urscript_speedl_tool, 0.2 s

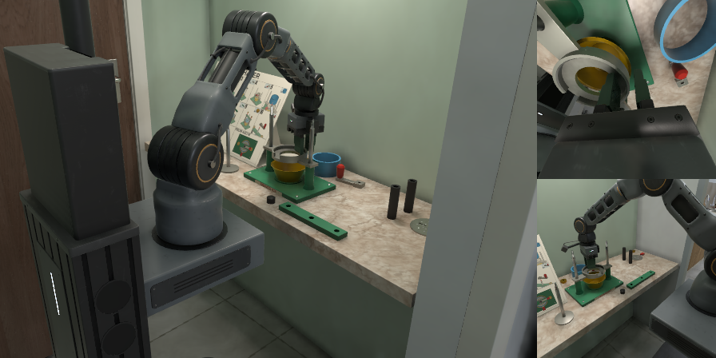R 116 484 1340, -1 100 0, 90 1 44, 24. Base. Camera 591, 1 40 92, 100 -2 0

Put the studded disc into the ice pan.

speedl(in_tool([0.001, 0.000, -0.044, 0.00, 0.00, 0.00]), a=5)
rq_move(190)
set_base([0.000, 0.000, 0.00])
